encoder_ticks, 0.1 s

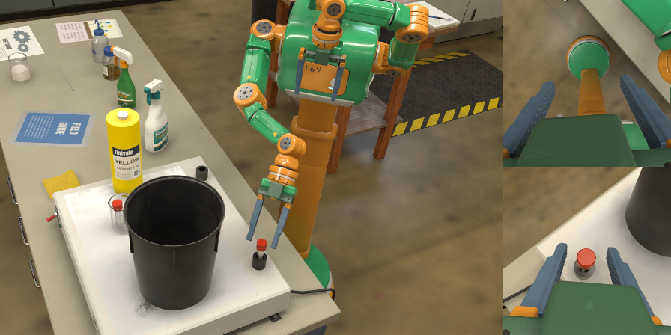R joints 66 2 -67 54 19 -68 61, 590 -60 961, 70 -10 -71, -14 -99 0, 48. L joints 141 5 -97 80 -40 97 -105, 279 -9 1186, 0 0 -100, 0 -100 0, 80. Torso joints 847. Camera 1461 18 1904, -76 -11 -64, -21 97 9
2802,2072,1291,2666,2267,1276,2747,48,3651,2105,945,2960,1595,3152,856,80,847

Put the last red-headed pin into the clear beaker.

2805,2068,1290,2660,2269,1271,2742,8,3651,2105,944,2960,1595,3153,855,80,847
